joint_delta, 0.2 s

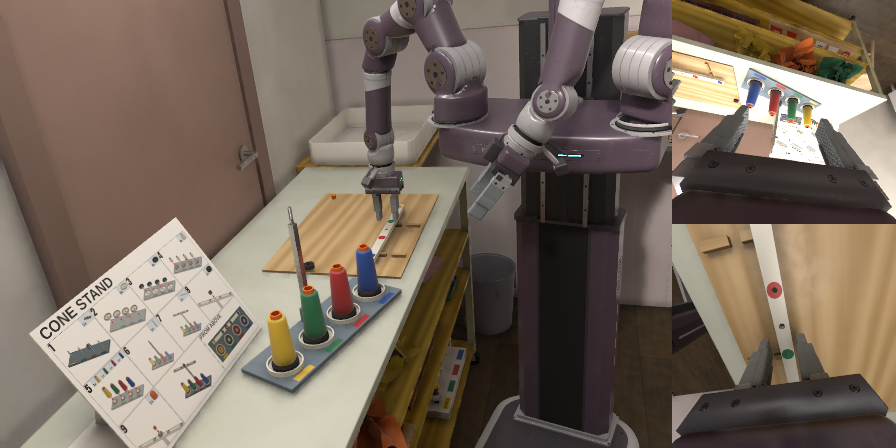R joints 113 29 77 66 1 8 53, -53 -458 62, 0 0 -100, 22 -98 0, 35. L joints -35 -17 66 112 119 24 -152, 281 -63 295, 19 -57 -80, 95 31 1, 94. Torso joints 887. Base. Camera 1331 353 795, -74 -53 -42, -52 84 -13

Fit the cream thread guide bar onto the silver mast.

R502536495474501496497500 L499500500499501499500500 B500500500
